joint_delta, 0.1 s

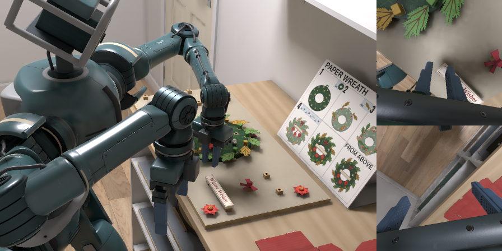R joints 127 56 -98 114 -61 103 -120, 363 -234 1150, 0 0 -100, 0 100 0, 110. L joints 98 76 -109 136 83 -81 -50, 308 283 920, 0 1 -100, 94 -34 -1, 24. Torso joints 397. Base. Camera 606 -987 1778, -24 83 -50, 95 30 3

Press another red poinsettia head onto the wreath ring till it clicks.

R501500500499501501500500 L511358491475516528628500 T499 B500500500
